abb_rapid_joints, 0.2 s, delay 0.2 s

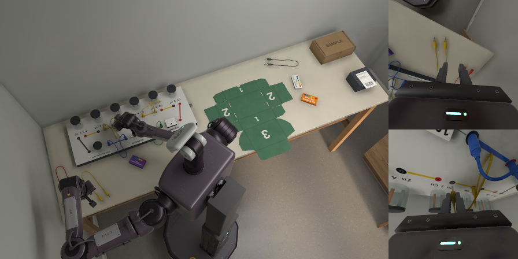R joints 24 -3 -24 75 18 -59 6, 680 -77 940, 64 0 -77, 0 100 0, 11. L joints 92 69 -102 107 -71 -7 117, 473 327 1006, 16 -4 -99, 17 99 -1, 27. Torso joints 839. Base. Camera -229 355 2612, 28 -35 -89, -78 -62 0
T_ROB_R: MoveAbsJ [23.7,-3.1,-24.0,74.6,18.4,-59.3,6.4], vmax, fine, tool0;
T_ROB_R: g_MoveTo 10.9;
T_ROB_L: MoveAbsJ [91.9,69.5,-102.2,107.2,-70.9,-6.5,117.0], vmax, fine, tool0;
T_ROB_L: g_MoveTo 26.9;
Set_torso [838.9];
Set_base [0.0,0.0,0.0];

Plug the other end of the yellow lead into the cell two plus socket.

T_ROB_R: MoveAbsJ [23.5,-3.5,-23.6,72.4,17.8,-57.1,6.8], vmax, fine, tool0;
T_ROB_R: g_MoveTo 0.0;
